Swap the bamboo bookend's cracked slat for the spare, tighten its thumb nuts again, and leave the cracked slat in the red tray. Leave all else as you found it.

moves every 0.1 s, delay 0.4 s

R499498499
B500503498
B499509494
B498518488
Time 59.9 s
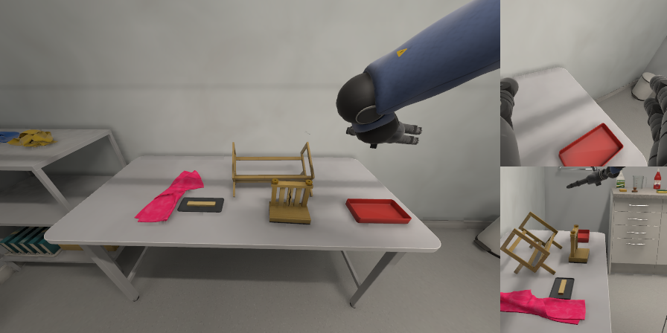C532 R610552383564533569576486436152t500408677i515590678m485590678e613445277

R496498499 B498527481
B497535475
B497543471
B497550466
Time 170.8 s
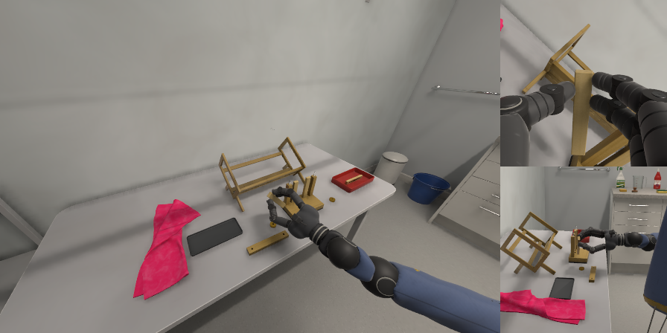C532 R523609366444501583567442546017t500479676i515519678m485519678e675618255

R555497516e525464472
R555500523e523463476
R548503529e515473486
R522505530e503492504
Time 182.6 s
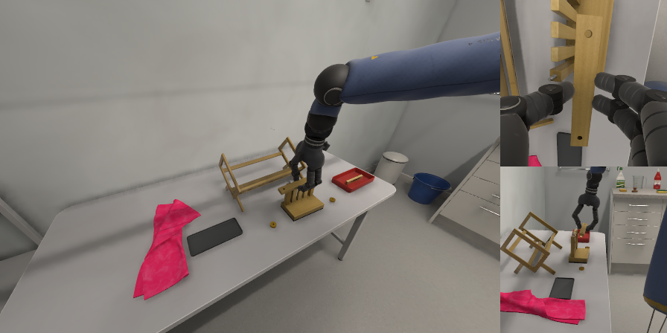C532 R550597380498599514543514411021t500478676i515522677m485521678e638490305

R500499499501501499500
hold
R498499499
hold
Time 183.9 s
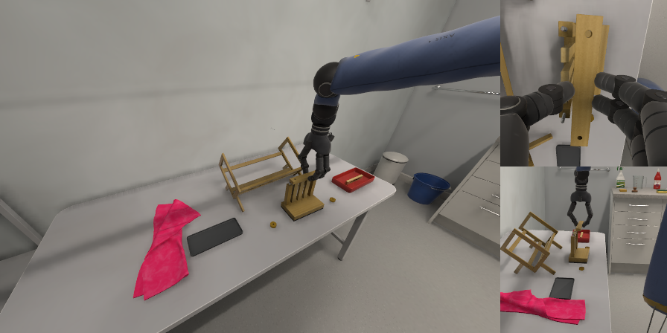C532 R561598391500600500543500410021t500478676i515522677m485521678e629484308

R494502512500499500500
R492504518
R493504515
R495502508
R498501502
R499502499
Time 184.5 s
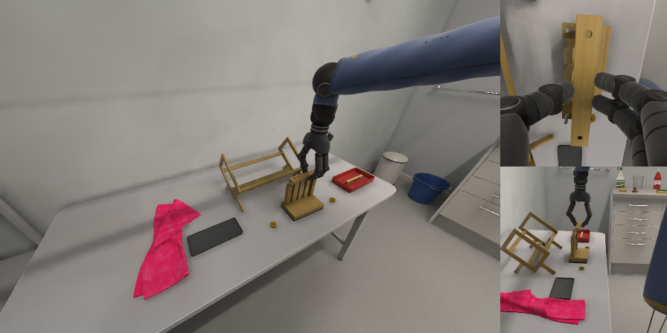C532 R561598394500600500543501410021t500478676i515522677m485521678e628485310

R499503499
R498504500
R498504500
R498503499
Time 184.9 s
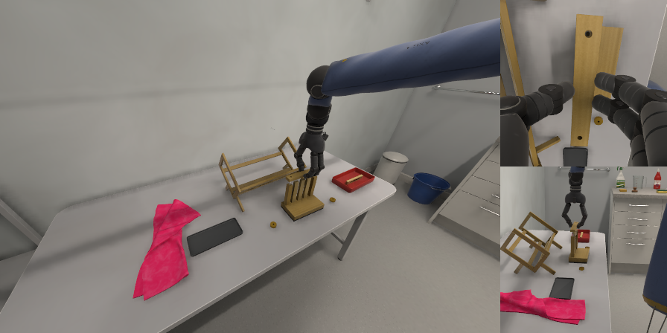C532 R559600398500600500544500410021t500478676i515522677m485521678e625486313

R499501499
hold
R499499499
hold
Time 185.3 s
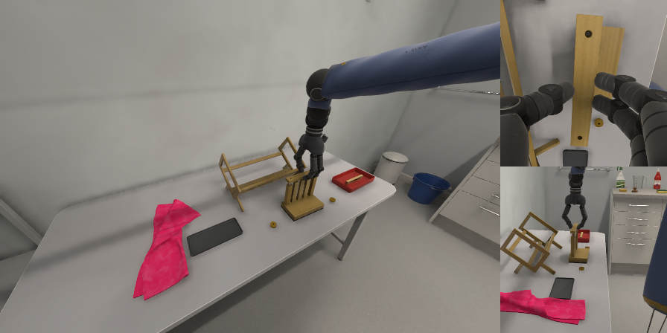C532 R559602398500600500544500410021t500478676i515522677m485521678e625488314

R499500499
R499505499
R499508500
R499507500
R499503499
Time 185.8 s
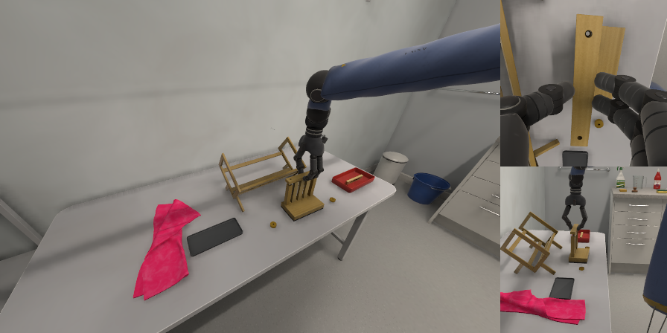C532 R559603398500600500544500410021t500478676i515522677m485521678e625488314

R498501499
R498500499t500505498i500495498m500495498
Rt500501500i500499500m500499500
Rt500499500i500501500m500501500
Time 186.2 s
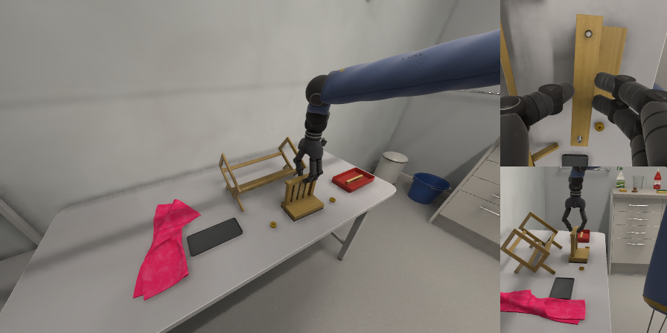C532 R559606398500600500544500410021t500478676i515522677m485521678e626490315

Rt500498500i500503500m500503500
Rt500497500i500504500m500504500
Rt500495500i500506500m500506500
Rt500495500
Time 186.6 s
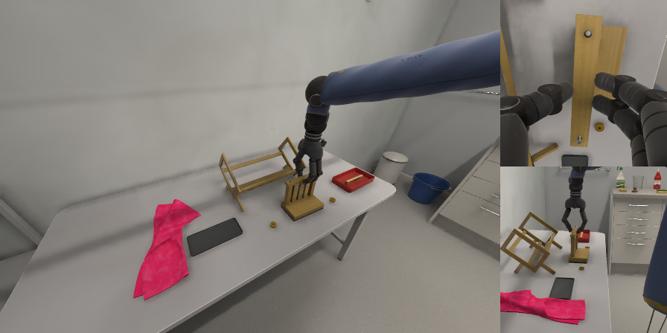C532 R559607398500600500544500410023t500476676i515522677m485521678e626490315

Rm500504500
Rt500498500
hold
hold
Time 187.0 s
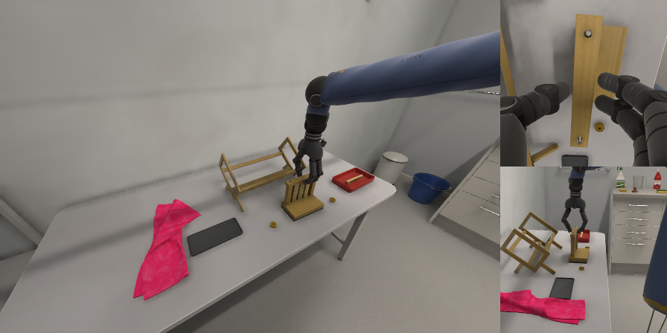C532 R559607398500600500544500410032t500472676i515527677m485527678e626490315

hold
R496479496501498500500
R489462489504494500500t500502500i500498500m500498500e500478485
R473466474509488499500t500503500i500499500e505476479
R459484460512482499500t500502500i500498500e508484482
R454502456511478498500t500503499i500498500m500498500e505491490
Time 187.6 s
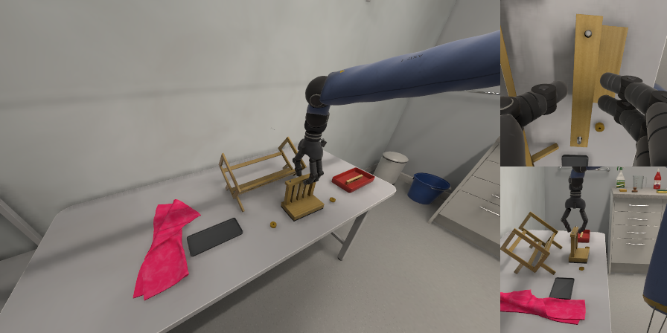C532 R559606398500600500544500410037t500469676i515529678m485529678e626490315

R454516457509475497500t500500501i500499500m500499500e497497500
R457530461503474497500t500499500e488505512
R462539466497474496500
R470549473492475496500
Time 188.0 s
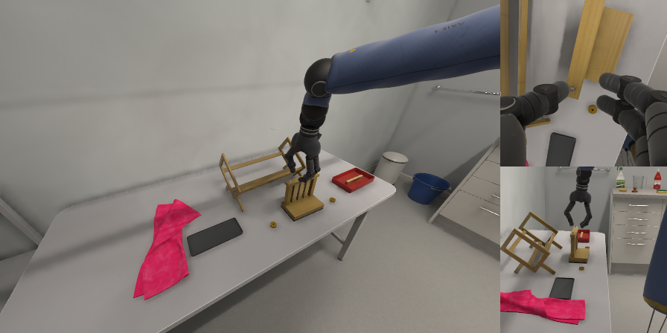C532 R546595386500599515562512423033t500472676i515527677m485528678e627481307

R477555481489477497500e478529534
R486554489488481498500e481531532
R493547494490486499500e486530526
R497527497494493500500
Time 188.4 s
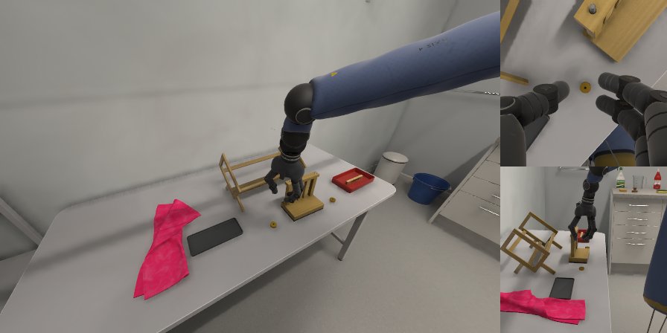C532 R529610370499599517588508453033t500471676i515527677m485527678e621481312

R498507498498498500500
hold
hold
hold
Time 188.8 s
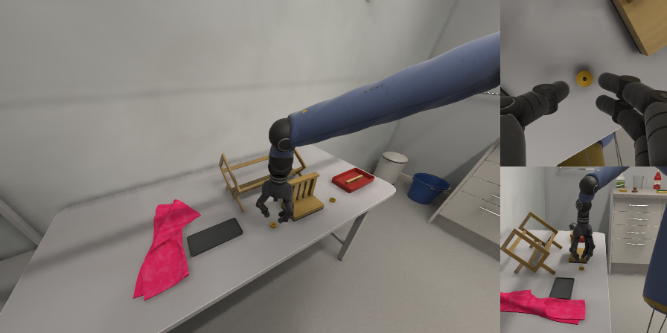C532 R524632365500600500597500476033t500471676i515527677m485527678e612493325

hold
R500500501
hold
R499499500
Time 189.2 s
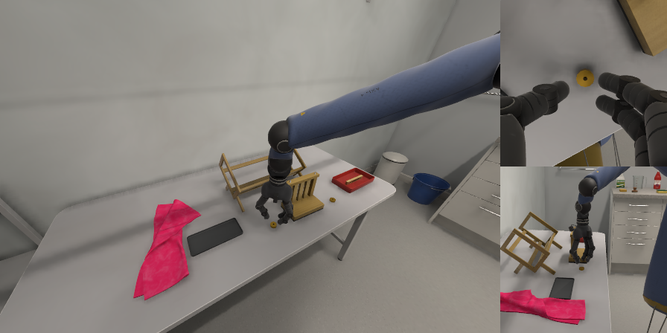C532 R524633365500600500597500477033t500471676i515527677m485527678e611494327

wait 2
R499512499
R498524499
R498523500
R499515500
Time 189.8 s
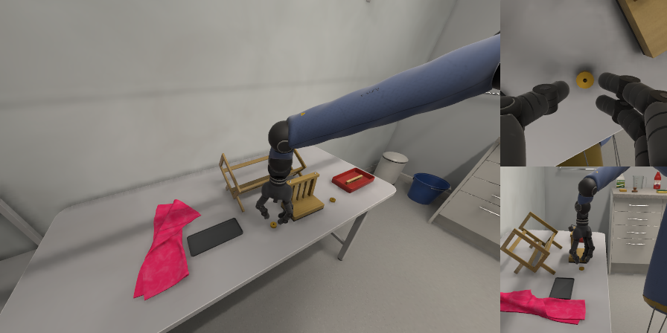C532 R524633365500600500597500477033t500471676i515527677m485527678e611494327

R500508499
R499505499
Ri500501501
Rt500501500i500499500m500499500
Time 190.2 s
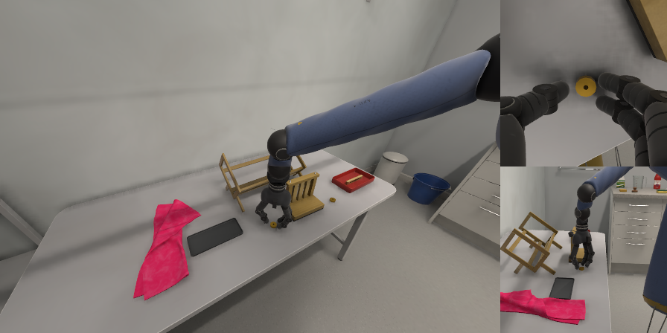C532 R523641365500600499597500477033t500471676i515527677m485527678e610500330

Rt500504499i500497500m500497500
Rt500507498i500495499m500494499
hold
R499502499t500505499i500495499m500495499
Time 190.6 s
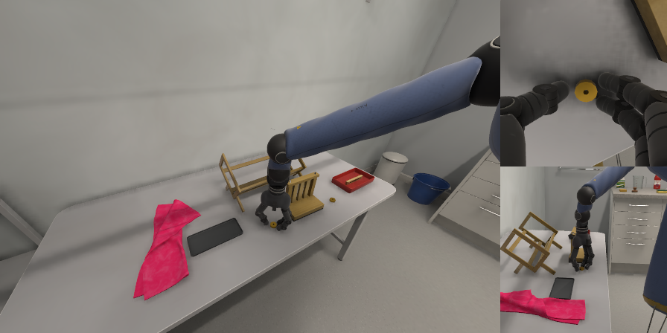C532 R523643366500600500597500477033t500471676i515527677m485527678e610502331

Rt500503500m500497500
Rt500503500i500497500m500497500
Ri500497500m500497500
Rt500503500m500496500
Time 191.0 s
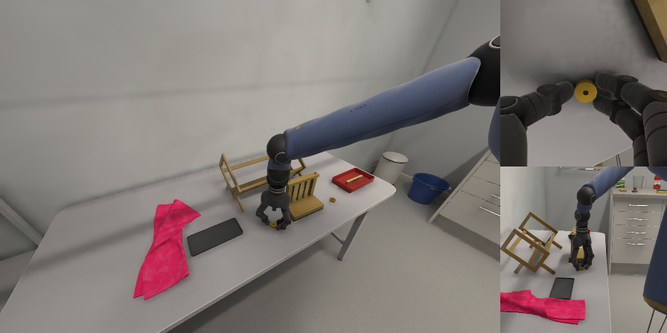C532 R524643365501600500597499477022t500478674i515523676m485522676e610502331

R499499499i500498500
R499488499501499500500i500498500m500496500
R500472499501496500500t500504499i500497500m500495499
R501454500502490500500t500502499i500499500m500497499e504468481
R502443502502483500500i500499500e504460475
R505439504502478499500e506459471
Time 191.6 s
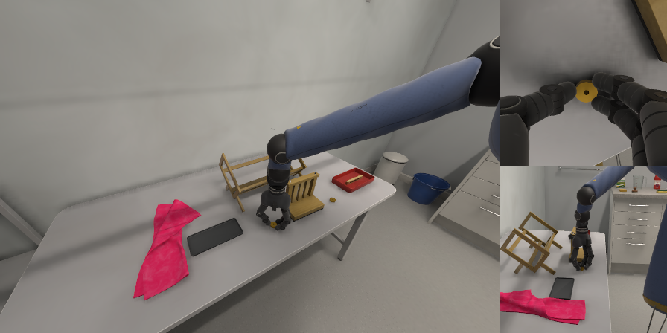C532 R523643365500600500597500477017t500480675i515519676m485521677e610502331

R509440508502475499500t500504499m500496499e507462469
R514441514501472499500i500498499e507465469
R520445519499472499500t500505499i500497499m500495499e505469472
R529456526498474499500
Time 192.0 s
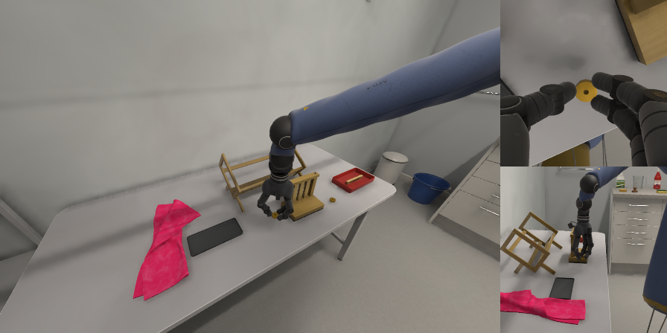C532 R524625366500600503600500492017t500480675i515519677m485520677e612488323

R535470532498476498500
R532495529498480498500m500495499
R524514521498485499500t500505498
R513514511499492499500m500494498
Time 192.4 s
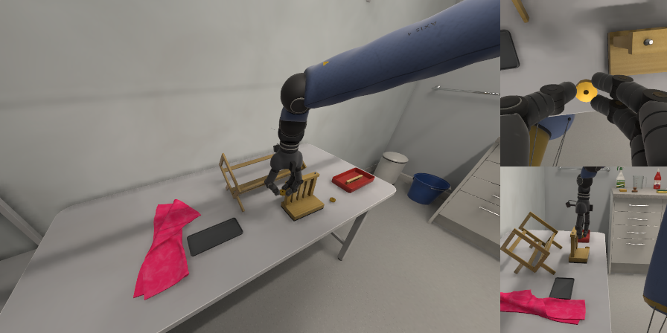C532 R531600372499600504595499532016t500480675i515518677m485520677e615472309

R503504503
hold
Rt500503499i500499500m500496499
hold
